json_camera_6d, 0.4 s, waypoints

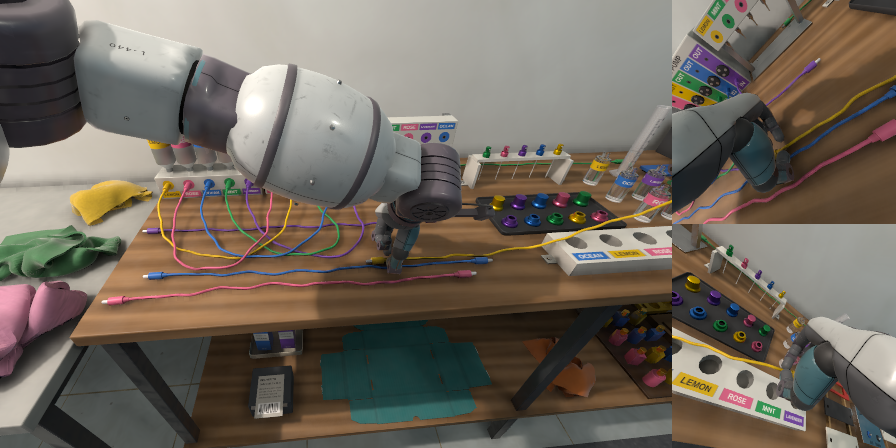R 673 -49 582, 15 78 61, 4 -62 78, 0, tips 24 48 134, 27 68 136, 9 54 86. L 103 74 629, -14 85 51, 11 53 -84, 8, tips 24 -37 133, 26 -78 135, 8 -54 93. Base. Head -5 38. Camera 1248, 0 -79 -62
{"right": {"position": [0.673, -0.049, 0.582], "rotation": [-0.988, 0.094, 0.126, 0.041, -0.620, 0.783], "gripper": 0.000, "thumb": [0.024, 0.048, 0.134], "index": [0.027, 0.068, 0.136], "middle": [0.009, 0.054, 0.086]}, "left": {"position": [0.103, 0.074, 0.629], "rotation": [0.985, 0.062, 0.163, 0.107, 0.527, -0.843], "gripper": 0.008, "thumb": [0.024, -0.037, 0.133], "index": [0.026, -0.078, 0.135], "middle": [0.008, -0.054, 0.093]}, "base": [0.000, 0.000, 0.000], "head": [-0.080, 0.666]}

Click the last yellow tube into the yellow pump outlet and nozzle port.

{"right": {"position": [0.674, -0.048, 0.585], "rotation": [-0.987, 0.094, 0.133, 0.046, -0.620, 0.783], "gripper": 0.000, "thumb": [0.025, 0.056, 0.130], "index": [0.028, 0.063, 0.133], "middle": [0.009, 0.054, 0.086]}, "left": {"position": [0.104, 0.077, 0.632], "rotation": [0.985, 0.067, 0.162, 0.104, 0.518, -0.849], "gripper": 0.000, "thumb": [0.024, -0.043, 0.133], "index": [0.027, -0.072, 0.136], "middle": [0.008, -0.054, 0.092]}, "base": [0.000, 0.000, 0.000], "head": [-0.079, 0.666]}
